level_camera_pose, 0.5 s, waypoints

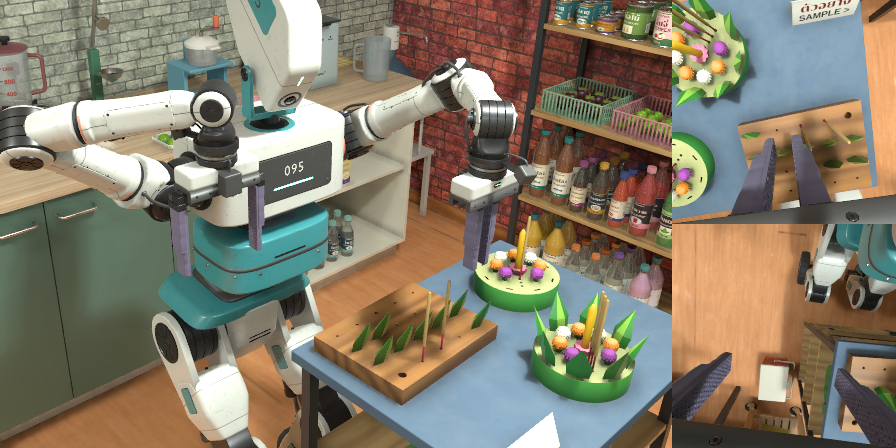R -170 645 1129, 0 100 0, 75 0 66, 128. L 266 684 1203, 0 100 1, -75 0 -67, 20. Base. Camera 1752, 1 46 89, 100 -3 0
R457661532500600500575500566128 L567671551500600501425500433020 B500500500

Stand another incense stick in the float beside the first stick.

R458661532 L557676550500600500430500428020
